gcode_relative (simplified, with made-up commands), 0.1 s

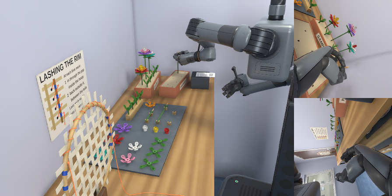R 217 -57 941, -34 83 44, 64 55 -53, 50, tips 17 13 124, 27 79 125, 6 80 125, -16 80 121. L 597 -196 1050, 80 -61 2, -56 -72 41, 0, tips 17 -37 107, 24 -50 109, 6 -44 67, -13 -42 60. Base. Camera -25 1328 1491, 45 -79 -41, -88 -47 -5

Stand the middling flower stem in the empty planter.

T1 G91 G1 X0.0 Y0.0 Z0.0 A0.0 B0.0 C0.0 S50.3
T2 G91 G1 X0.1 Y0.0 Z-1.5 A0.0 B0.0 C0.0 S0.3
